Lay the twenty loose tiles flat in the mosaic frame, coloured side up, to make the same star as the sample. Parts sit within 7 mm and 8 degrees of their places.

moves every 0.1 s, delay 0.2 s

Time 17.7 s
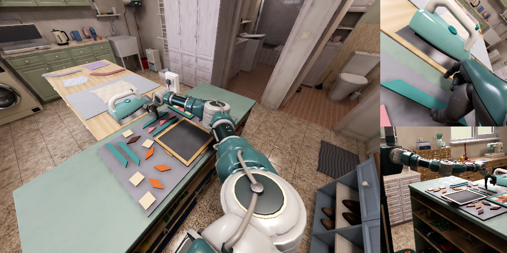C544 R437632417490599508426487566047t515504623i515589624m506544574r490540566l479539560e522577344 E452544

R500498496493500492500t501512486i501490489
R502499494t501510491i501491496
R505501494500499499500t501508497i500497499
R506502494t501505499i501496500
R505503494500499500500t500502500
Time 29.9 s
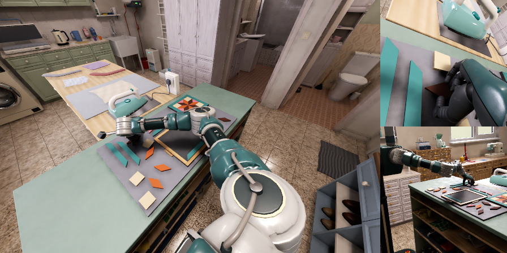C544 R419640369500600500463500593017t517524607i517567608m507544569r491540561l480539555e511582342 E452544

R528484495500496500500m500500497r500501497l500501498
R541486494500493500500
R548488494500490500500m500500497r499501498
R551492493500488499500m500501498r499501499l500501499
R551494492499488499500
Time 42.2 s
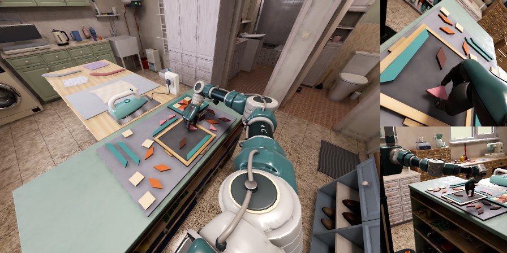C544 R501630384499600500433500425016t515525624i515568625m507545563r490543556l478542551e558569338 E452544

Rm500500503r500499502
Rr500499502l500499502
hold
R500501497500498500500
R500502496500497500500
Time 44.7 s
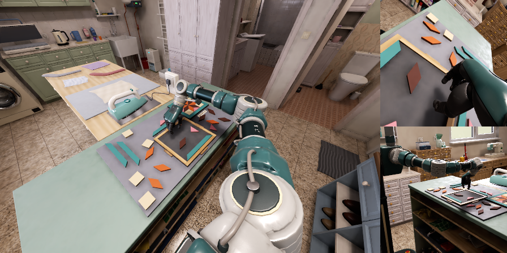C544 R473623371500600499436500423024t515520624i515574625m506544574r490540565l479539559e548571341 E452544

R451502477
R451503477
R451504478
R452505478500501500500
R452506478e463506500
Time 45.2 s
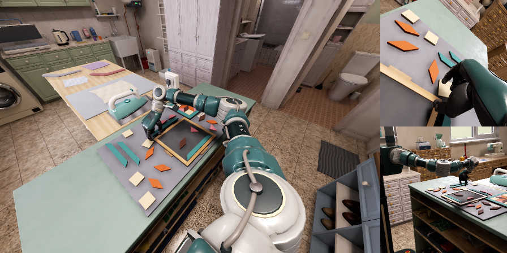C544 R448625361500600500435500424024t515520624i515574625m506544574r490540565l479539560e532575344 E452544

R452508478e462506498
R454510479e460505497
R460511481
R468510485501501501500
R479511489
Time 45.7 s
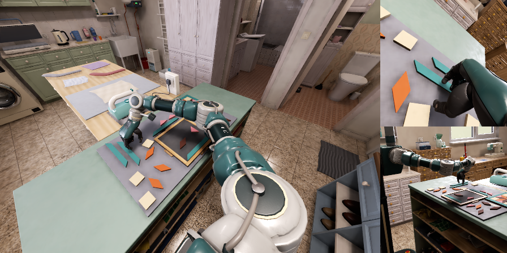C544 R426629352501600499434500425024t515520624i515574625m506544574r490540565l479539560e517577344 E452544

R489510493
R496505497
R499501498
hold
hold
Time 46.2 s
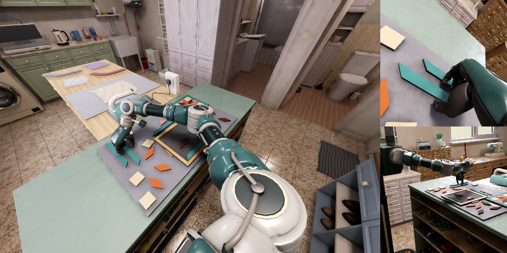C544 R418633348500600500434500425024t515520624i515574625m506544574r490540565l479539560e508580342 E452544

R501500498t500501500i500499500
R501501498t501505499i501495499m500500499r500501499l500500499
Rt500501500i500498500m500500501r500500501l501500500
Rt500502500i500498500m500500501r500500501
R500504498t500505500i500495500m500500499r500500499l500500499
R500508498t500500501i500499500m500501500r499500500l499500500
R500507498t500504499i500495499m500500499r500500499l500500499
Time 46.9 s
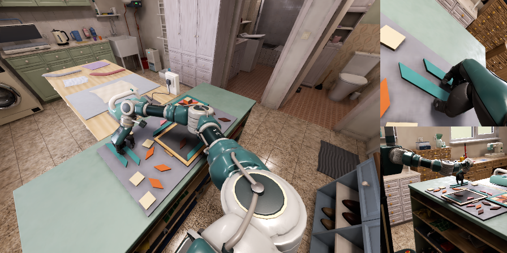C544 R418634348500600500434500425020t515522624i515572625m506543574r490540566l479539559e508580342 E452544

Rt500497500i499502500m500500501r500500501l500500501
Rt500498500
R501499499
hold
hold
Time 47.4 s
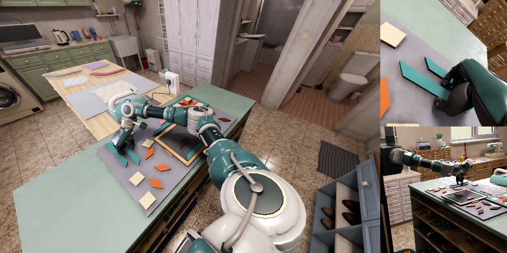C544 R418636348500600500434500425018t515523624i515570625m506544574r490540566l478539560e508581341 E452544

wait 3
R501500499t500505500i500496500
R500501499500499500500i500491500
Ri500496500
R500500498t500504500i500496500
Ri500501500
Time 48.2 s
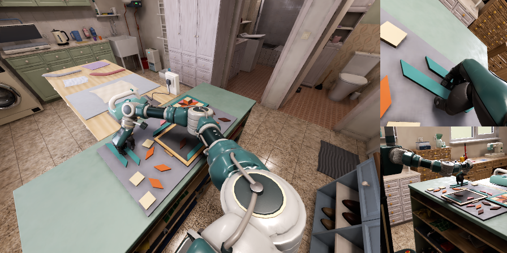C544 R418636348500600500434500425012t515527624i515565625m506544574r490540566l478539560e508582341 E452544

Rt500501500i500499500
Rt500504499i501494499m500500499r500500499l501500499
Rt501508498i502489497m500500497r500500497l501500497
Rt501509497i502489496
Rt501511497i502488497m500500497r500500497l501500497
Ri501490497m500500497r500500497l501501497
R500498498m500500497r500500497
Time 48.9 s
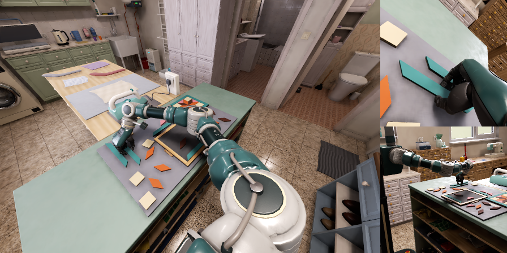C544 R419637348500600500434500425009t515529624i516563625m506544571r490540563l479539557e508582341 E452544

R502493499i501490497m500500497r500500497l500500498
R506488499m500500497r500501497l500500498
R516484500
R527483501m500500497r500501498l500501498
R539484502
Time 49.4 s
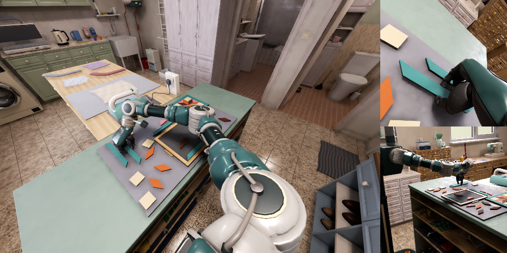C544 R420634348500600500434500425009t515529624i516563625m507544567r490540559l479540553e509581342 E452544

R546487503
R550491503m500501498r499501499l500501499e546491502
R550494503e546491499
R550497503e544490497
R550498503r500502499
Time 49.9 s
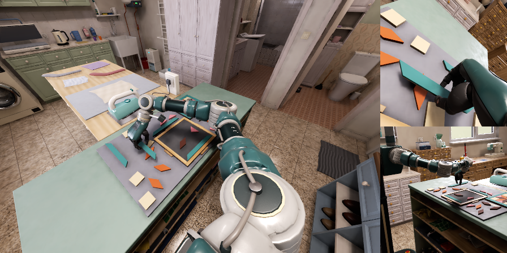C544 R441627350499600500434500425010t515529624i516563625m507545563r490541557l478541551e529577344 E452544

R550499503
R549501503
R543502503
R535504501
R524505500
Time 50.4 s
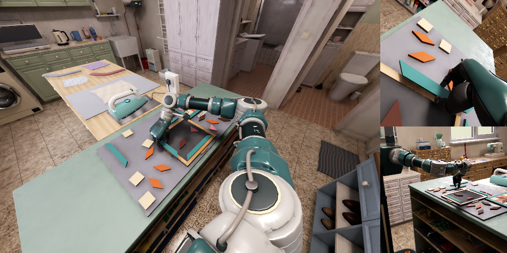C544 R467627352499600500434500425010t515529624i516563625m507545563r490543556l478541551e551572340 E452544

R514504500
R506502500
hold
hold
hold
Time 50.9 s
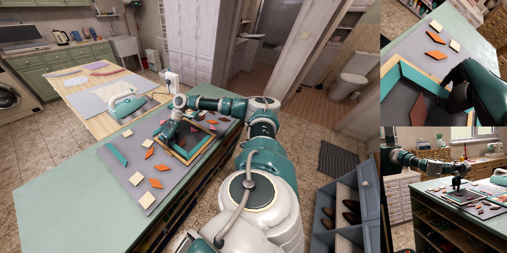C544 R476629353500600500434500425010t515529624i516563625m507545563r490543556l478541551e560569337 E452544

hold
R500499498
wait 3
R499502498
R499505498
R499507498
R500507498
R500504498
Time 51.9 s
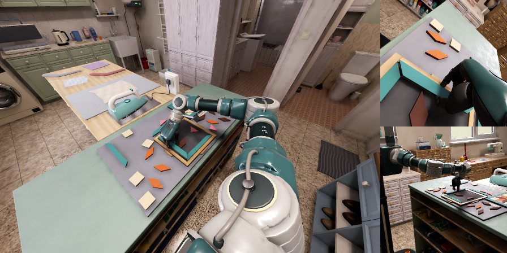C544 R475631353500600500434500425010t515529624i516563625m507545563r490543556l478541551e560569337 E452544

hold
hold
Rt502509498i501493498
Rt500503499i500498499
Rt500499500i500501500
R500498498i500501500
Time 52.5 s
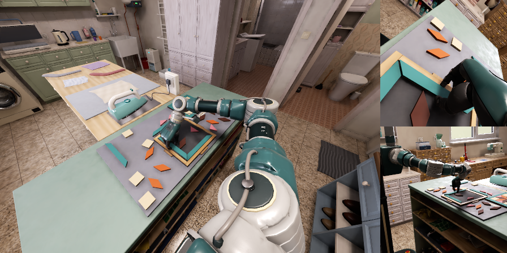C544 R475632353500600500434500425010t516529624i516563625m507545563r490543556l478541551e559570337 E452544

R500493499t500498500i500501500
R500488499t500496500i500504500m500500502r500499502l500499501
R500483499500501500500i500504500m500499507r500496503l501497503
R500480498i500504500m500498507r500499505l500498505
R500481499m500499507r500499503l500499503
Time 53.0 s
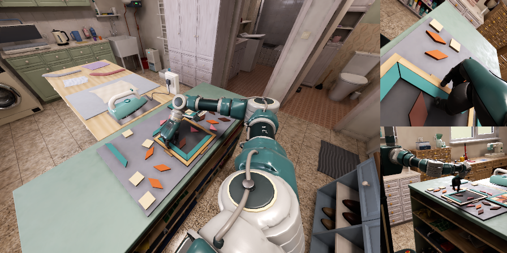C544 R475629353500600500434500425015t515525624i515567625m507545564r490542557l478541552e560570337 E452544

R500486498m500500502r500501505l500500502
R500492498m500500502l501500502
Rm500500502
Rr500500502l501500502
Rm500500502l500500502
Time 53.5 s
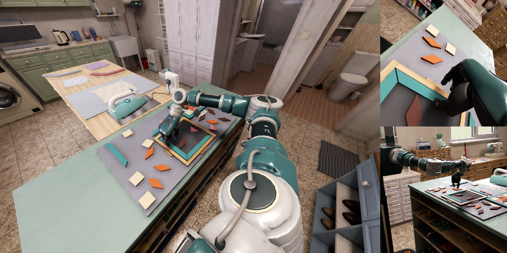C544 R475622352500600500434500425017t515524624i515570625m507543573r490541564l479539557e560568337 E452544

hold
Rt499496501i499505501
Rt500485502i499517502
Rt500475501i500527500r500499501
Rt501473499i501526498
Rt500478497i501519497l500500501
hold
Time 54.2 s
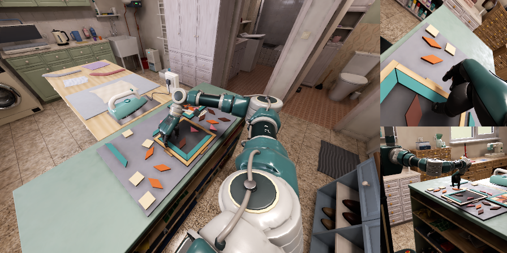C544 R475623352500600500434500425040t515510626i514587627m507543574r490541565l478539559e560568337 E452544

hold
hold
R496499498t500502501i499492502
R490500498t500508501i499487501
R482500497t500512501i500484498
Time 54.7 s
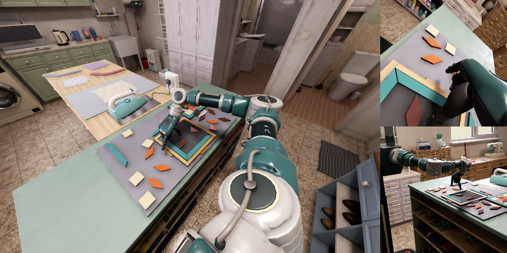C544 R475623352500600500434500425071t515488623i515605624m507543574r490540566l478539560e560568337 E452544

R476500496t500513501i500489494
R469500495i500489486e475505509
R465501495i501489485
R463501494t500501497i502490489
R463502494t500505493i501492496
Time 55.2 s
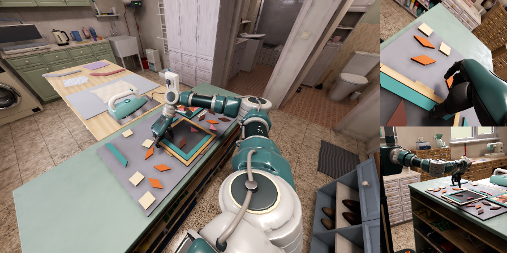C544 R465623352500600500434500425045t515503626i515584618m507543574r490540566l478539560e552571340 E452544

R463502494t500510485i500497499
R463502494t500511484i500497500
R463502494501499500500t501509488
R463503495t501505497i500499500
R463504495t500501500i500497499m500500499r500500499l501500499
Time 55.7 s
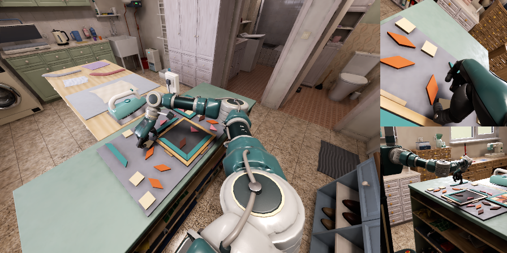C544 R446624350500600500434500425028t515514611i517572607m507543574r490540566l478539560e536575343 E452544

R463504494t500501499i500499500m500501500r499500500l501500500
R464505494r499500500
R464506494t500503499i500498500m499500500r500500499l500500499
R464507495t501502500i500501500m500500501r501500500l500501500e462501495
R464508494t500501500i500500499l500501500
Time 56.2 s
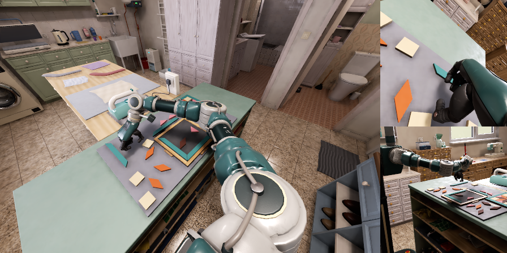C544 R426627348501600500434500424022t516519606i517570607m507544574r490540566l479539559e514579343 E452544

R465511495t501502500i500502500r500500501l500500501
R468515494
R474516495t500501500
R482516496
R490513498
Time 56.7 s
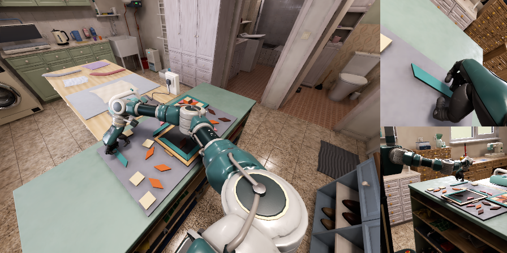C544 R409632346500600500434500424020t517522607i517571607m507544575r490540566l478539560e499580340 E452544

R496510498
R499505498
hold
hold
R500503499t500503500i500498501
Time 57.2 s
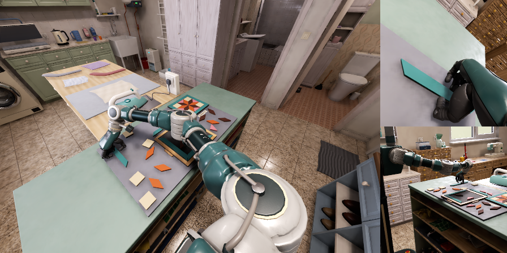C544 R404638345500600500434500425020t517523606i517571607m507544575r490540566l478539560e492582336 E452544

R501506499t501505500i501492501
R501505498i501495500
Ri500495500
Rt500502500i500496500
hold
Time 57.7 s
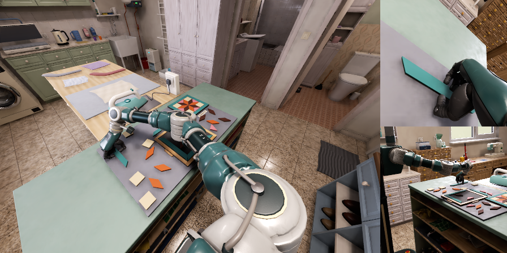C544 R404640345500600500434500425012t517527607i518565608m507544575r490540566l478539560e492583336 E452544

Rt499499499i500499499
R500500499t500501499i501497498m500500498r500500498l501500499
Rt500504498i501495497m500500497r500500497l501500497
R500499498500499500500t501505498m500500497r500500497
Rt501506498i501493498m500500497r500500497l501500497
R501498498m500500497r500500497
R502493500m500500497r500500497l500500498
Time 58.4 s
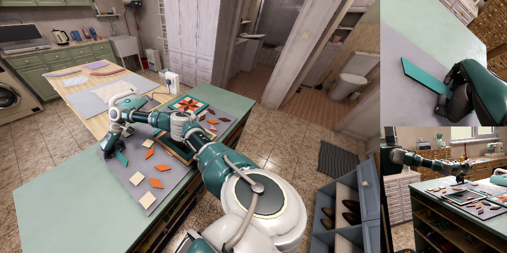C544 R404640345500600500435500424010t517528606i518563608m507544572r490540564l479539557e492583336 E452544

R506487502500501500500i501493497m500500497r500500497l500500498
R514480507500505501500
R523478513500511500500m500500497r500501497l500501498e532490514
R531480518500518500500e543489516
R536484520500524500500m500500497l500501498
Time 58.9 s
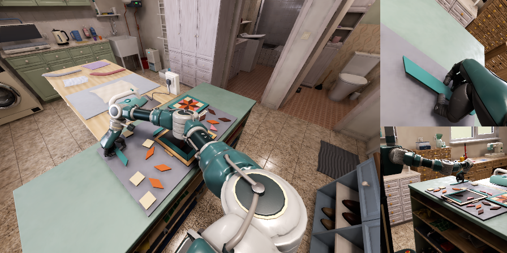C544 R408635348500600500432500427010t518529607i518563608m507544567r490540559l479539554e500581340 E452544

R538489521500527500500
R538491522500528500500t499505497m500501498r499501499l500501499
R538492522500528500500
R538494522500528500500
R538496522500528500500r500502499l500501499
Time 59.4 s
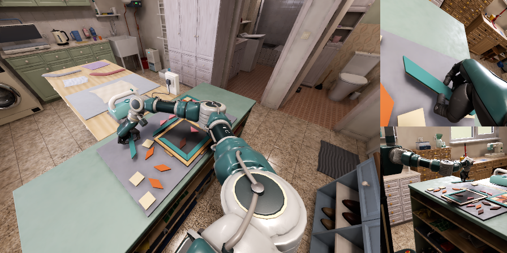C544 R426628359500600500407500463010t518529607i518563608m507545563r490541557l478541552e527576344 E452544

R538497522500528500500
R539499522500527499500e539487494
R539500522500527499500e536485493
R538500523500528500500
R538501522500528500500
